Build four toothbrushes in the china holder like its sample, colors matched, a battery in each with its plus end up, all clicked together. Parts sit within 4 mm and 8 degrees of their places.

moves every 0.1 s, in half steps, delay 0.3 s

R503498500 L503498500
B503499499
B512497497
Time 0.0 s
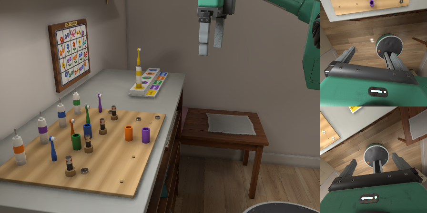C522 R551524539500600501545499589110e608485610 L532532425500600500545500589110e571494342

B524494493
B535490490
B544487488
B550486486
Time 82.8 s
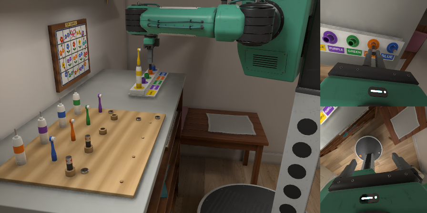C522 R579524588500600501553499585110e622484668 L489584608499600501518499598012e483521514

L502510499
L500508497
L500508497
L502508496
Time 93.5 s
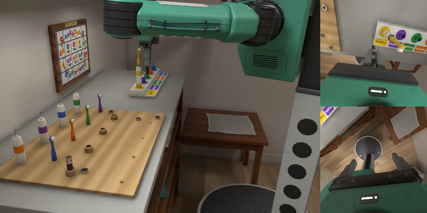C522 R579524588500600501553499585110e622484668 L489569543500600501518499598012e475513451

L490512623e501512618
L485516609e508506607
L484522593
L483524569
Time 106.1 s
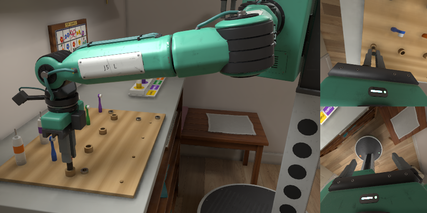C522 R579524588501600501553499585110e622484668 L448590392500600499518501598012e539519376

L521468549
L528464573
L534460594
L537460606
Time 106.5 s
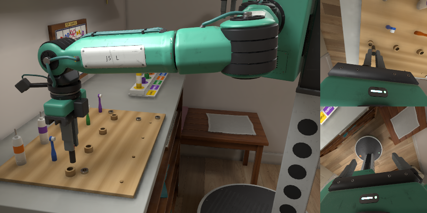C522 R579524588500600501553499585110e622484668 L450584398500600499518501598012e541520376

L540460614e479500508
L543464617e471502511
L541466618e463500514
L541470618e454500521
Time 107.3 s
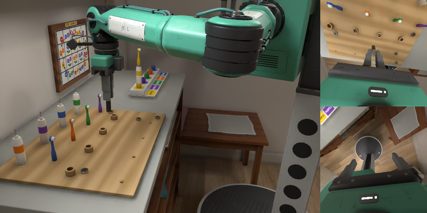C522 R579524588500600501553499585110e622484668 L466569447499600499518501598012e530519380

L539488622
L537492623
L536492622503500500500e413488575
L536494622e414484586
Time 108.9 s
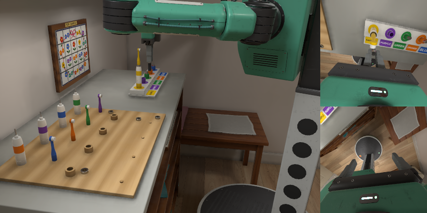C522 R579524588500600501553499585110e621483668 L490569556500600501518499598012e474513464

L469540525
L480536507
L492526499
hold
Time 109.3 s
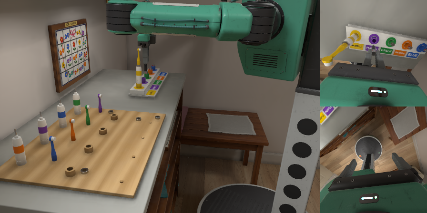C522 R579524588500600501553499585110e622483668 L483576569500600501518499598012e473517476

L500502497
hold
hold
hold
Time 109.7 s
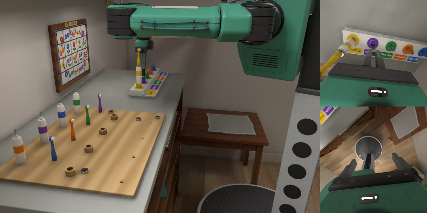C522 R579524588500600501553499585110e622483668 L482580569500600501518499598012e473519476

L500498497
L499498496
hold
hold
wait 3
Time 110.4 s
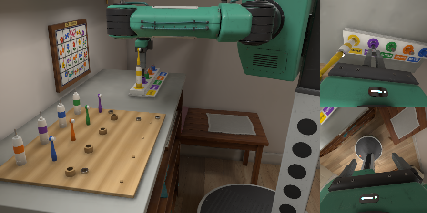C522 R579524588500600501553499585110e622483668 L482580568500600501518499598012e473519475

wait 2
L502502499
L502506499
L500508497
L500508497
L502510499
L502510499
L502510499
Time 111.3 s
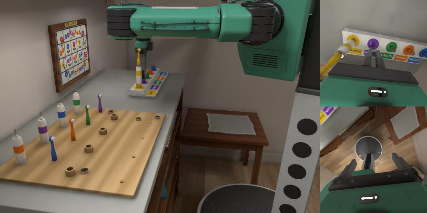C522 R579524588500600501553499585110e622483668 L482582568499600501518499598012e473520475

L502510499
L502510499
L502510499
L502510499
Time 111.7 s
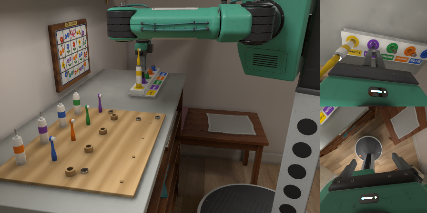C522 R579524588500600501553499585110e622483668 L482584568500600501518499598012e473521475

L500508497
L500508497
L502510499e501502504
L502510499e501502504
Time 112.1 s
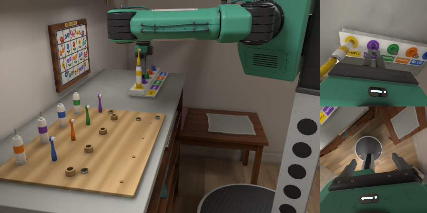C522 R579524588500600501553499585110e622483668 L482587569499600501518499598012e473522475

L502508499e500502500
L502510499
L502508499
L502510499
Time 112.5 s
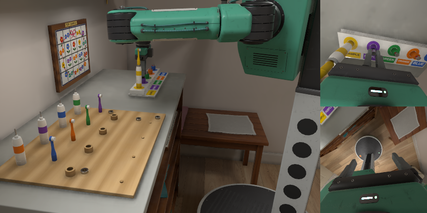C522 R579524588500600501553499585110e621483668 L482589568500600501518499598012e473523476

L502508499
hold
hold
L500498497500500500519
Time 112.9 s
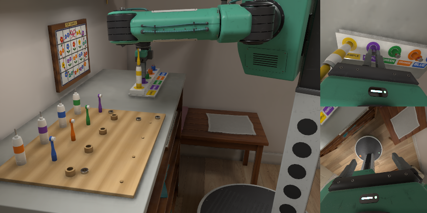C522 R579524588500600501553499585110e622483668 L482592569500600501518499598012e474524476

hold
hold
hold
hold
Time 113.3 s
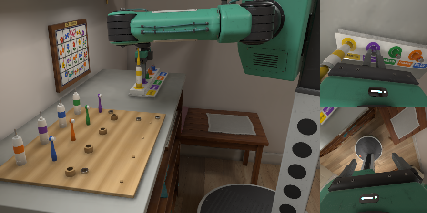C522 R579524588500600501553499585110e622483668 L482592568500600501518499598032e474524476

hold
L504488499
L507474500
L516454501
L528438502
L544428496
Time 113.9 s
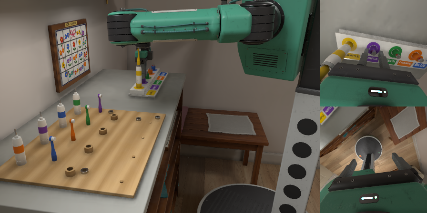C522 R579524588500600501553499585110e622483668 L482590568500600501518499598031e473523476

L551430485e500462497
L548444468
L541464451
L527488428
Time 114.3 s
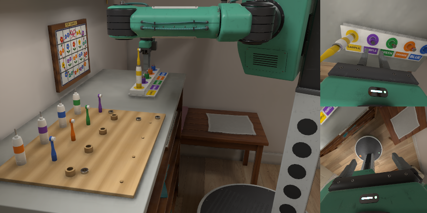C522 R579524588500600501553499585110e622484668 L489577568499600501518499598031e473516475

L516508409500500500510
L504524396
L494534389e516516389
L484538386e527514387
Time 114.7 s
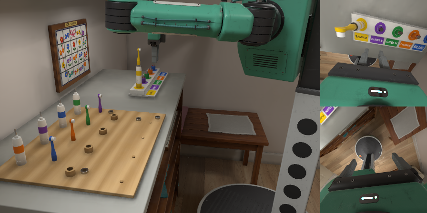C522 R579524588500600500553499585110e622484668 L496571556499600502518499598033e474515462

L477538386497500500500e533512382
L469536389
L462530392
L454528392
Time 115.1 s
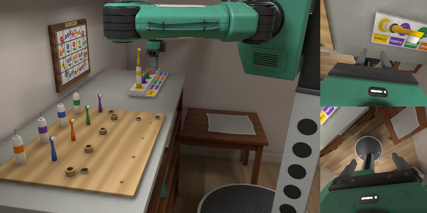C522 R579524588500600501553499585110e622484668 L494579532499600502518499598041e479518436

L444522395497500500500
L437512400
L431502404
L423494410
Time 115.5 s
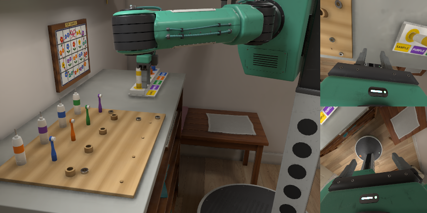C522 R579524588500600501553499585110e622484668 L485586508500600501518499598041e491520413

L417484416
L412476423
L410470430e512490486
L408464434e502490496
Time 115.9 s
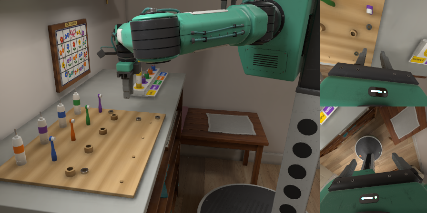C522 R579524588500600501553499585110e622484668 L468586487501600500518500598041e502520400

L407462439e494494505
L409460445e485496513
L410462451e481494521
L422468460e477494526
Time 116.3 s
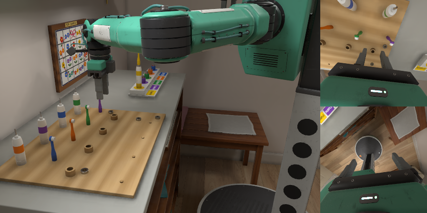C522 R579524588500600501553499585110e621483668 L448580471501600500518500598041e504518398

L436476470e475494528
L452488481
L468498486
L484508495
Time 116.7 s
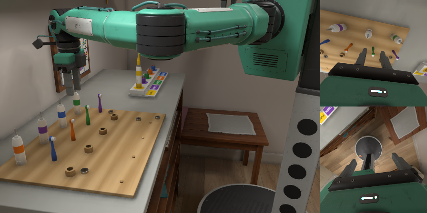C522 R579524588500600501553499585110e622484668 L429573460501600500518500598041e500517402

L496514498
hold
L503502500
hold
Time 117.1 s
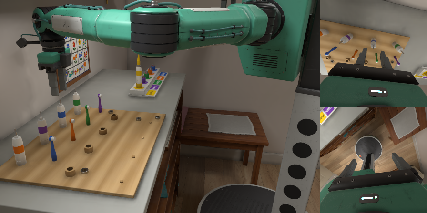C522 R579524588500600501553499585110e622484668 L422574458501600499518500598041e498517404

hold
hold
hold
L504496502
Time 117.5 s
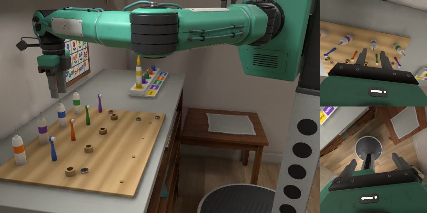C522 R579524588500600501553499585110e622484668 L422575458500600499518501598041e498517404

L505496504
L505496504
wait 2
L503504500
L503516500
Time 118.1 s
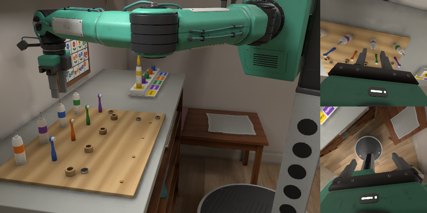C522 R579524588500600501553499585110e622484668 L423575458500600499518501598041e498517404

L503530498
L502540499
L502550499
L503554500
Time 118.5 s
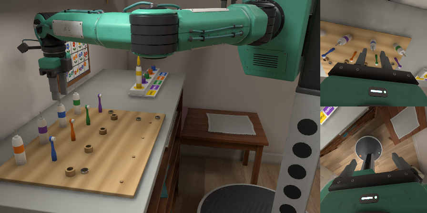C522 R579524588500600501553499585110e622484668 L423579458500600499518501598041e498518404

L504548502
L504538502
L503526500
L501516502
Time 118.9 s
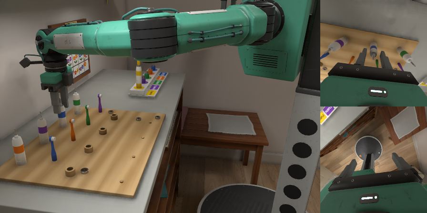C522 R579524588500600501553499585110e622484668 L423590458500600499518501598041e498521405

L503506500
hold
L503496500
L501496502500500500460
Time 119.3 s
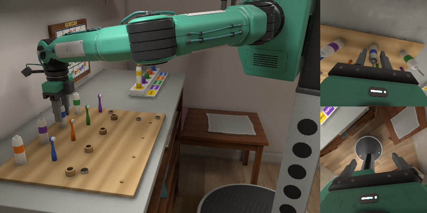C522 R579524588500600501553499585110e622484668 L423595458500600499518501598041e497522405

hold
hold
hold
hold
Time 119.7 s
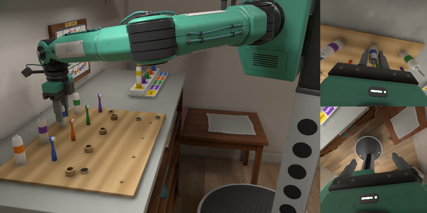C522 R579524588500600501553499585110e622484668 L423595458500600499518501598023e497522405

hold
L503484500
L504470502
L506450505
L510434510e500482497
L524430527
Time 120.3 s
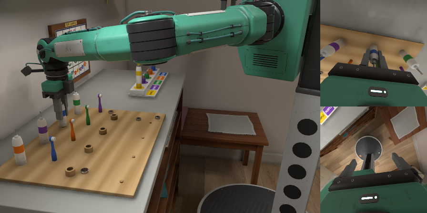C522 R579524588501600501553499585110e622484668 L423592458500600499518501598023e497521405

L538436549
L553450573
L561462592
Re500502500 L564476602e475492530
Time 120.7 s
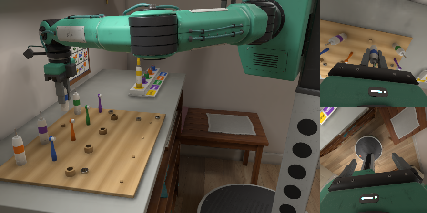C522 R579524588500600501553499585110e622483668 L427579464500600499518501598023e498518404

L563486608e469490539
L562492610
L558498611
L554502612
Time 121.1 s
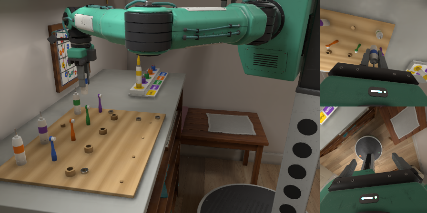C522 R579524588501600501553499585110e622483668 L440573486500600499518501598023e494516410

L550504614e456498576
L547506616e456496586
L543506617e457500595
L540506617e463500599
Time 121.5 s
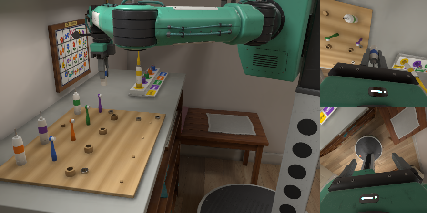C522 R579524588500600501553499585110e622483668 L451574510500600499518501598023e485516424

L538508618
L537508619
L535506620
L534506619503500500500e486504614
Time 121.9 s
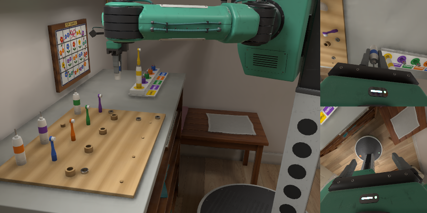C522 R579524588500600501553499585110e622484668 L460576537500600499518501598023e476516445

L534504616e494502611
L535502617e501502618
L538500618e508506617
L538494618e517502619
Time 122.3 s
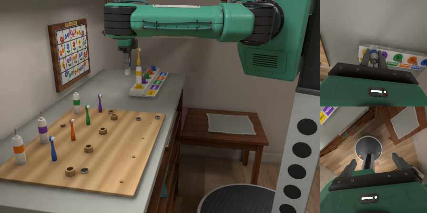C522 R579524588500600501553499585110e622483668 L467577563500600500518500598023e473517470

L542492616e524504618
L544490612e532504615
L545488610e540496614
L548486608502500499500e548494614
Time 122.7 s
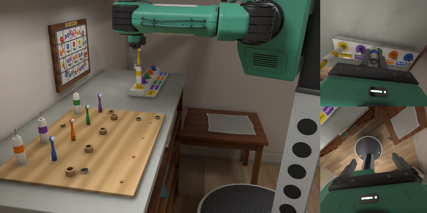C522 R579524588500600501553499585110e622483668 L475577590500600500518500598023e477517496

L549486603
L544490589
L538498574
L529504553
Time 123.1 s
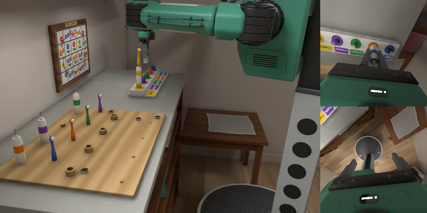C522 R579524588500600501553499585110e622483668 L486575614501600500517500598023e487516521

L520514535
L509520516
L504518502
L499510496
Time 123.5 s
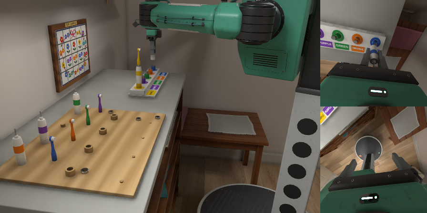C522 R579524588500600501553499585110e622483668 L492576627500600500518500598023e496518534

hold
hold
hold
hold
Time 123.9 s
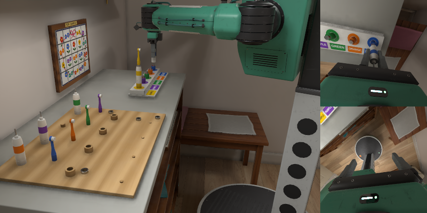C522 R579524588500600501553499585110e622483668 L493579628500600500518500598023e496520534

hold
L498496494
hold
L501498494
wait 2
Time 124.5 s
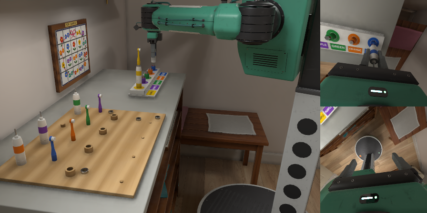C522 R579524588500600501553499585110e622483668 L492579627500600500518500598023e496520534

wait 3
L500498497
L499502498
L498504497
L499506496
L500506497
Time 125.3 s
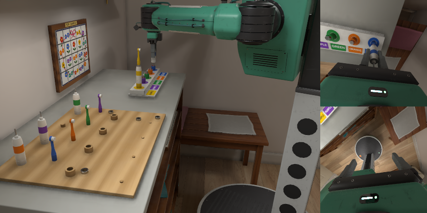C522 R579524588500600501553499585110e622483668 L492580627500600500518500598023e496520534

L502508496
L502508496
L500506497
L500506497e505500506
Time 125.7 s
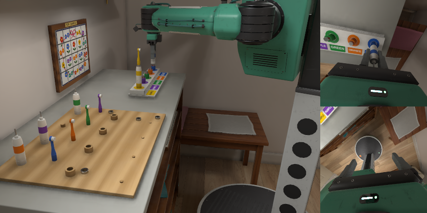C522 R579524588500600501553499585110e622483668 L492582627500600500518500598023e496521534

L500506497
L500504497
hold
hold
